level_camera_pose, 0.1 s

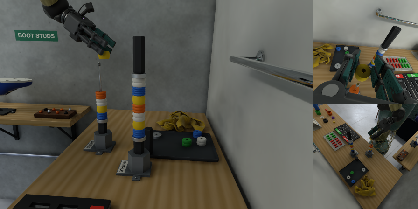R -176 18 766, 78 55 -29, -35 0 -94, 36. Base. Camera 404, 1 28 96, 100 -2 0
R456505442578555471465500406036 B500500500

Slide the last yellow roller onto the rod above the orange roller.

R453505443578555471465500406026
